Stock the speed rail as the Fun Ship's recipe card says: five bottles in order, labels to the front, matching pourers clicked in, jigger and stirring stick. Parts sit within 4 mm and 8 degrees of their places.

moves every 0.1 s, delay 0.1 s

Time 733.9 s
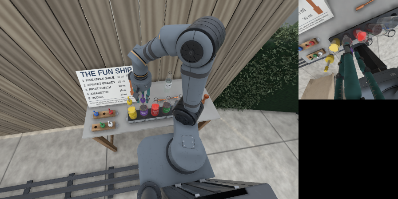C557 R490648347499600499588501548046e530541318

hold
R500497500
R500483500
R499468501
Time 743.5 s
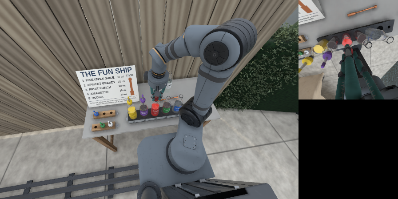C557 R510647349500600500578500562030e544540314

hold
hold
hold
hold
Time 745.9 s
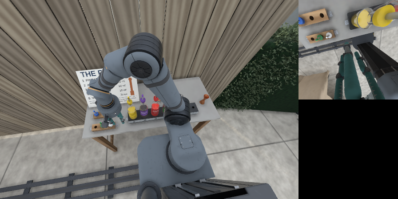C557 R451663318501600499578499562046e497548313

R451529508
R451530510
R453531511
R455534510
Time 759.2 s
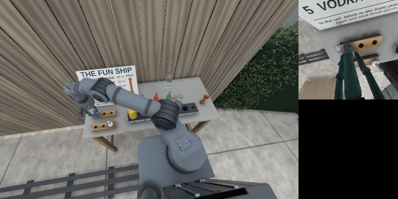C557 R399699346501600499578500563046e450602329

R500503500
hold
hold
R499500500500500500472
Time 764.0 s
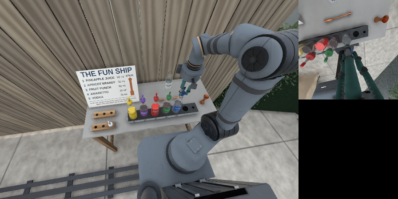C557 R551642356500600499578501563030e566541306

hold
hold
R500500501
R500502501
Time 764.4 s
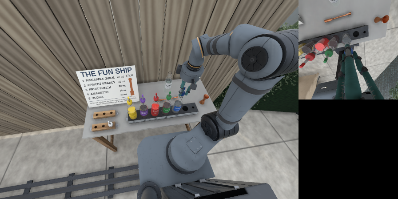C557 R550642356500600500578500563030e566541306

R500504501
R500505500
R500505500
R500506500
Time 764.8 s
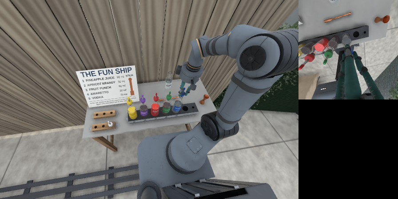C557 R551644356500600500578500563030e565541307

R500506500
R500506500
R500505500
R500505500
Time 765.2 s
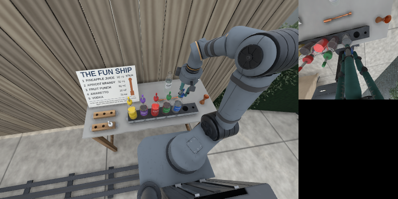C557 R551647356500600499578501563030e565542308

R500506500
R500506500
R500505500
R500507500
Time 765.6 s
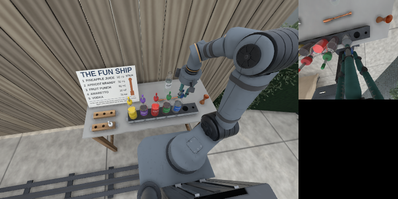C557 R550648356500600500578500563030e565542310

R500510500
R500511501
R501500501
hold
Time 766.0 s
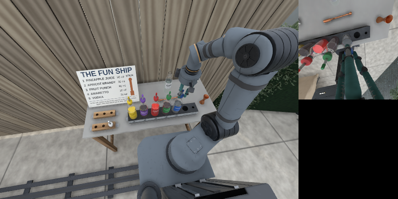C557 R550649357500600500578500563030e565542311

hold
hold
hold
hold
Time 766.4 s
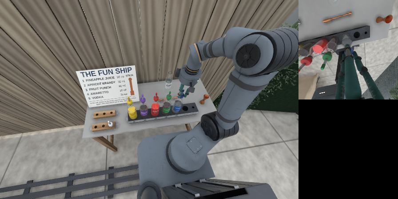C557 R551649356500600500578500563030e565542310

R500499500
R500497499
hold
hold
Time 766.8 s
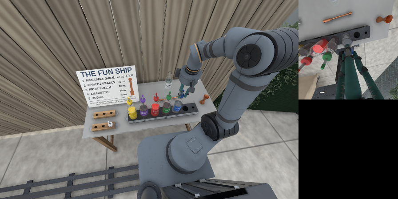C557 R550648356500600500578500563030e565542309

hold
R500499501500500500540
R500500500500500500540
R500500500500500500540
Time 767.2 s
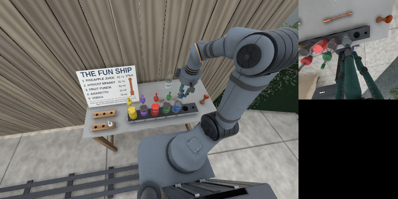C557 R551648356500600500578500563032e565542309

R500501499500500500540
R500501500500500500540
R500500500500500500534
hold
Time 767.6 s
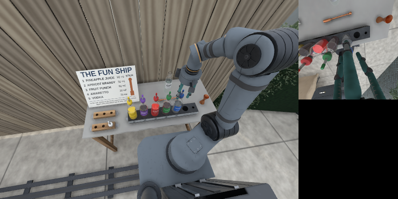C557 R551648356500600500578500563063e565542309

R500497500
R500488500
R502480500
R510484498
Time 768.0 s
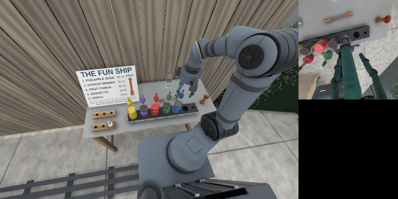C557 R551645356500600500578500563084e565542308

R521495497500501501500
R535506498500501502500
R545515500499501502500
R549521506499501502500
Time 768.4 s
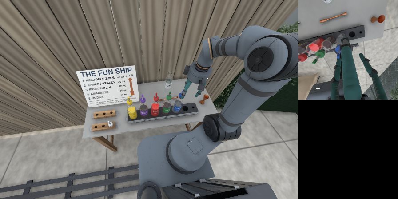C557 R562644355498600500578502562084e569541304

R547525514500501501500
R544527520500501501500
R542528523501502500500
R542529524501502500500
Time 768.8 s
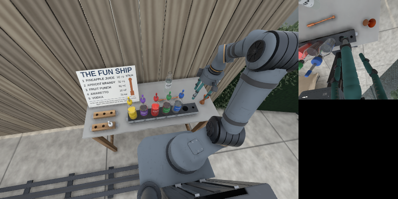C557 R581655362494600498579505561084e577545314

R542529524
R541528525501501500500
R540528525501501501500
R537527524
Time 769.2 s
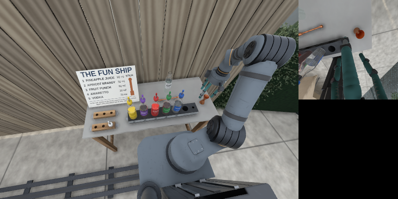C557 R599667372493600498580507559084e588555329

R532526521501501500500
R522522515
R512517509
R504509505
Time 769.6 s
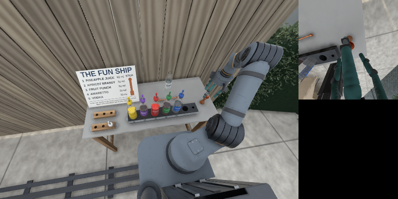C557 R611678379491600498581508559084e597567338

hold
hold
hold
R500509500500500500460
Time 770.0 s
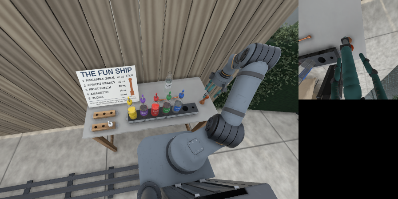C557 R612679380492600499581507559084e598569340

R499518500500500500460
R500520501500500500460
R500516501500500500460
R500509500501500500460
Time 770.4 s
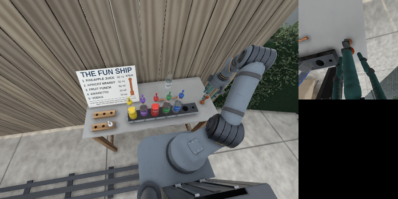C557 R612686381492600499581507559064e599572342

hold
hold
hold
hold
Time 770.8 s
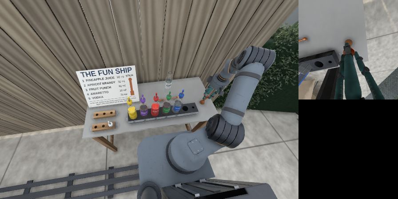C557 R612688381492600500581507559039e599573343

R498487499
R494474497e494486488
R484467493
R474468488
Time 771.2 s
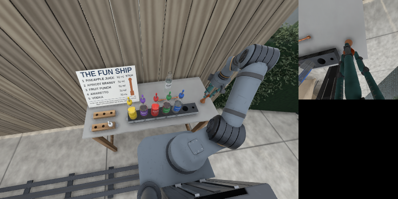C557 R610681380492600500581506559039e598570340

R465473485
R460480482
R458488480
R457494479
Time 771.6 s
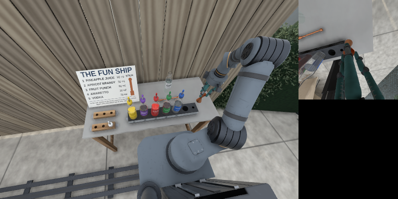C557 R595670373493600501581506559038e589558331

R456498478
R457499478
R462500480
R470503483
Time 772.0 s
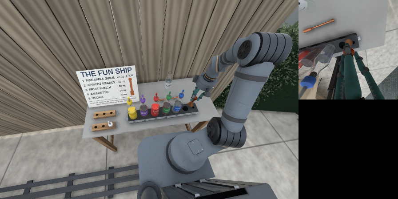C557 R577669363493600500581506559038e579552325

R482507489
R491510495
R497507499
hold
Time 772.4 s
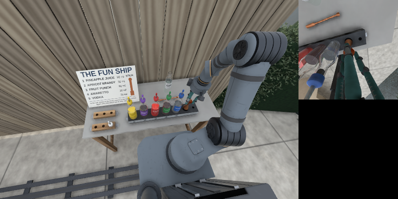C557 R569672359492600499581507559039e574551324

hold
hold
R500504499501500500500
R500508499502500500500
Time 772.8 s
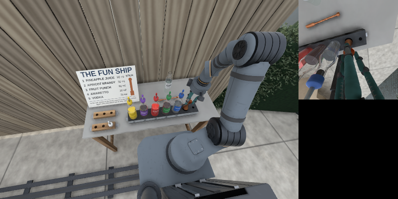C557 R570672359492600500581507559038e575551325

R500509499
R500510500501500501500
R499514500
R500518500
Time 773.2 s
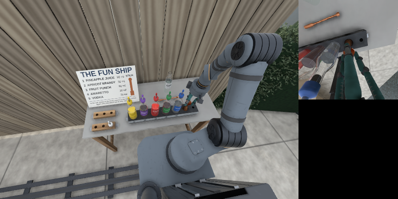C557 R569677359491600502581506559038e575553327

R500520500
R500518500
R500512500
R500507500
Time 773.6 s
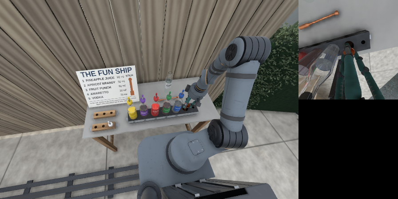C557 R569685359491600501581506559038e575558332

hold
hold
R500500500500500500513
R500499500
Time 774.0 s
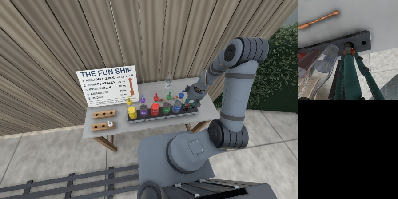C557 R569686359491600502581506559038e576559333

hold
hold
hold
R500497500
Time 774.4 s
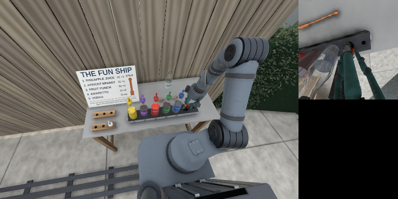C557 R569686359491600502581506559052e576559333

R500488500
R501480502500499499500
R503480509502493499500
R506486517503487499500
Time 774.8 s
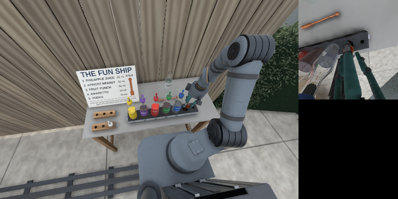C557 R570680360492600502580505560052e575555330

R507493527503479498500
R504499534504474497500
R494507538504473496500
R482513538504474496500
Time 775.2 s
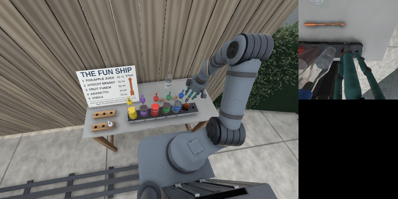C557 R571678372493600505556499583052e575556332

R472518536504475497500e481520526
R466520531503476497500
R463521523504475497500
R462522516504473497500
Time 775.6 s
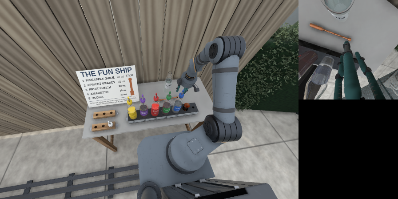C557 R559685386496600507521494598052e567564344

R465523509504474496500
R471522503504478497500
R481519500503486498500
R491515500502492499500
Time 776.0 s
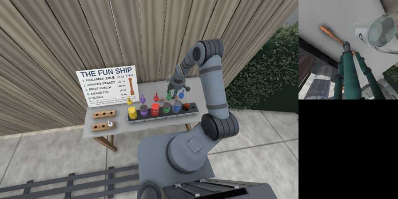C557 R546695389497599511485489598052e556571351

R496508500
hold
R500500499
hold
